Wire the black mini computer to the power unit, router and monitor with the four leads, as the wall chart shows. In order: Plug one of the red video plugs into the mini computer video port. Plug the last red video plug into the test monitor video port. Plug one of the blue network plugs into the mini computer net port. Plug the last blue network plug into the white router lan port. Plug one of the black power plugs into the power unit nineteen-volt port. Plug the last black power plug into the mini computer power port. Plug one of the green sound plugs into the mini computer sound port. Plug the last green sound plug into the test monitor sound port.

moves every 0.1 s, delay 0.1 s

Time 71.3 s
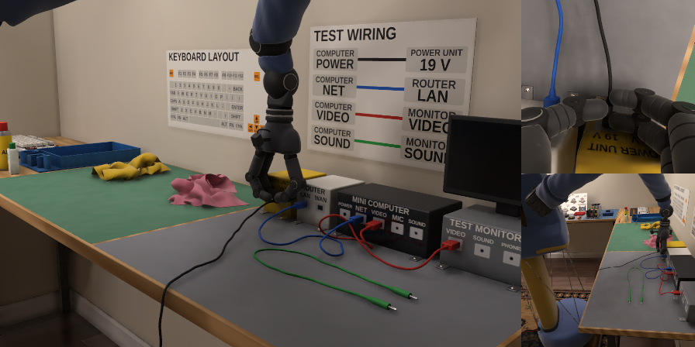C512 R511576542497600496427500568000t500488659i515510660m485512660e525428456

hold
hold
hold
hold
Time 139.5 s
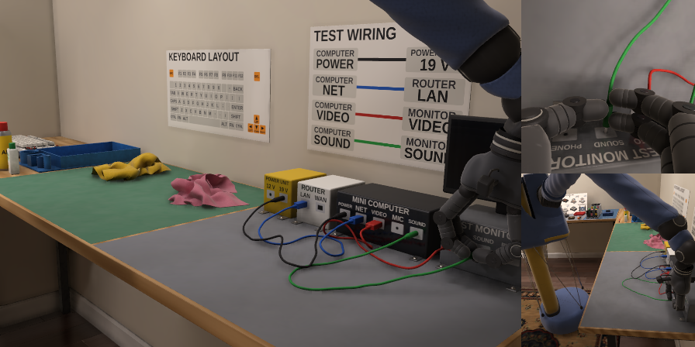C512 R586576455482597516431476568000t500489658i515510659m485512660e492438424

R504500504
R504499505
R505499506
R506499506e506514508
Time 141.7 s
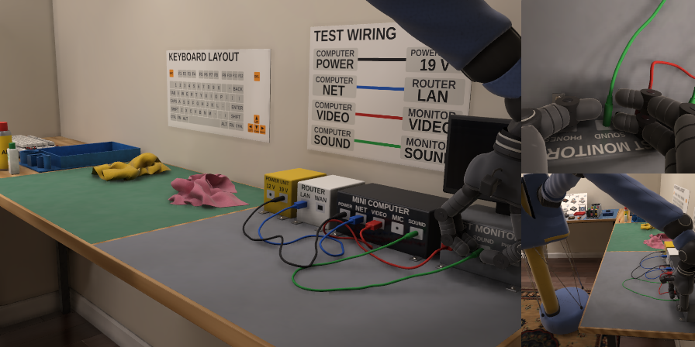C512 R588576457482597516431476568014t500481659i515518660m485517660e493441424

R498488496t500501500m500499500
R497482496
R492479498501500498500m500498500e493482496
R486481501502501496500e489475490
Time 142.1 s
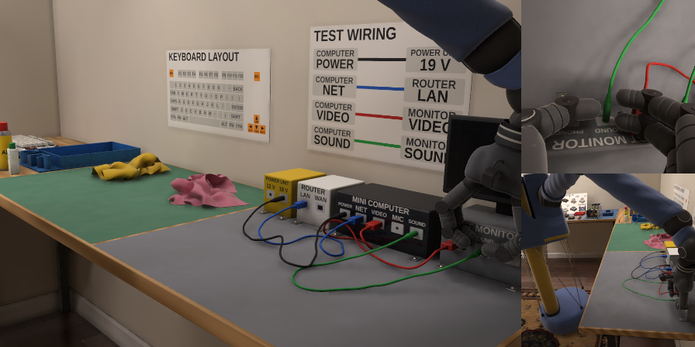C512 R588572456483597516431476568015t500481659i515518660m485519660e492438423

R483481502503501494500e487472487
R482482502503502494500t500498500i500502500m500502500e487472490
R475480506503502492500t500489500i500510500m500510500e481463489
R465478511505502490500t500482502i500518503m500518503e474456482
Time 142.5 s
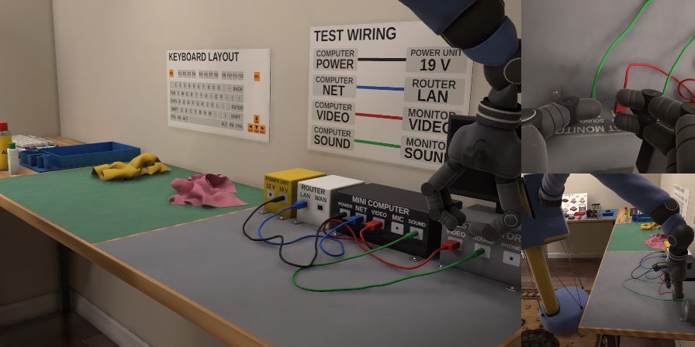C512 R582564457490598520430479568015t500481659i515518660m485518660e485424417

R456475515506503488500t500482508i500524515m500524515e468455474
R453474516507503487500t500474518i500524517m500524517e466459470
R454476516506503488500t500475515i500526512m500526512
R454476516506503488500t500474507i500525504m500525504
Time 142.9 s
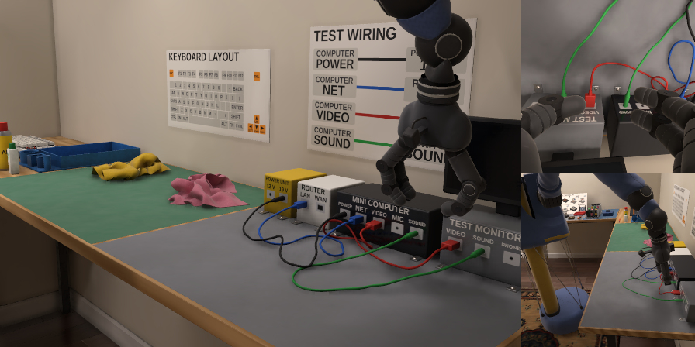C512 R566554463508596526430487570064t500457669i515544674m485544674e471404408

R454477517506503487500t500475501i500527501m500527501
R454476516506503487500t500476500i500527500m500522500
R456478515506503488500t500479500i500521500m500522499e471481474
R460480513505502490500t500486500e476487476
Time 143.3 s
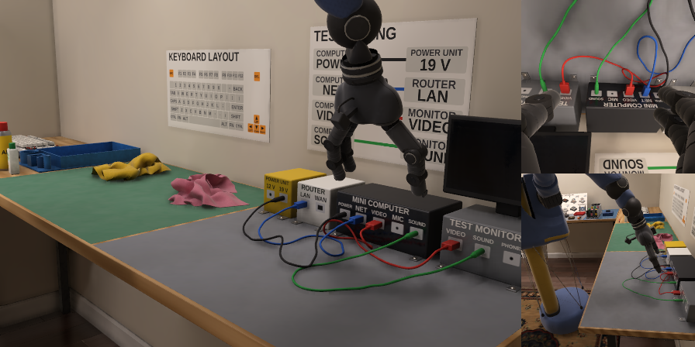C512 R548544471528590533432495573132t500423677i515578678m485576679e457390397

R469485510504502492500t500494500i500505500
R479490507502501495500t500496499e489497484
R488495505501500497500t500498499e496503485
R495498502501500499500
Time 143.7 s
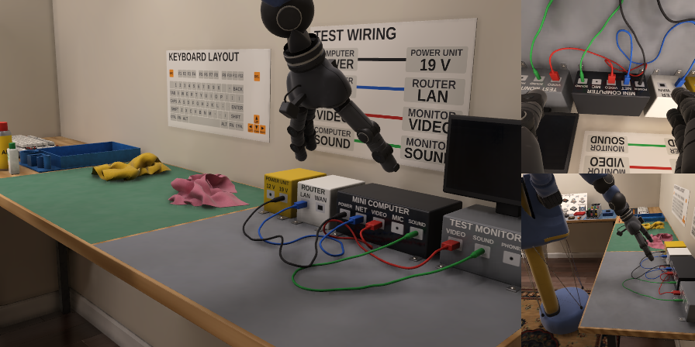C512 R535537476540584536434500575152t500409677i515591678m485591677e448386389

hold
hold
hold
hold
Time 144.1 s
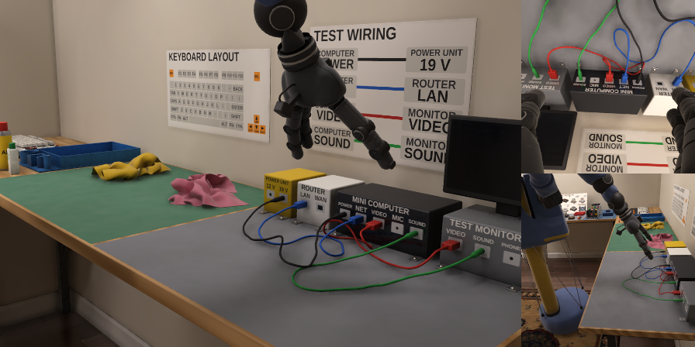C512 R535537477541584536434500575152t500408676i515591678m485591677e448387387

hold
hold
hold
hold
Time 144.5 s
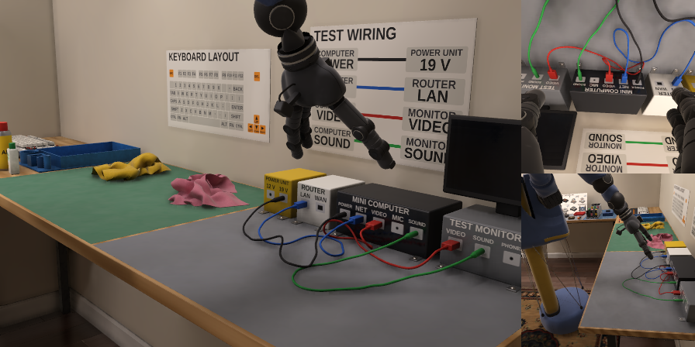C512 R535537477541584536434500575152t500408676i515591678m485591677e448387387

hold
hold
hold
hold
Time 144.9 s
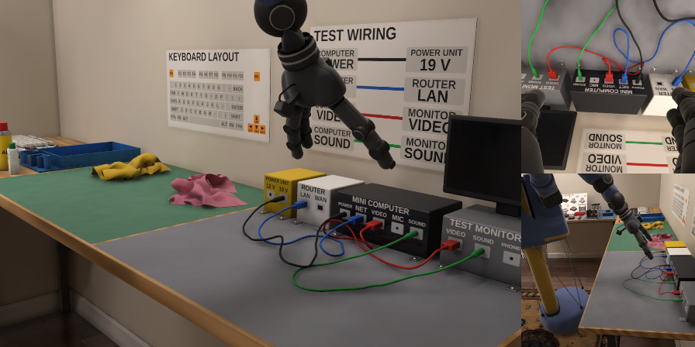C512 R535537477541584536434500575152t500408676i515591678m485591677e448387387

done
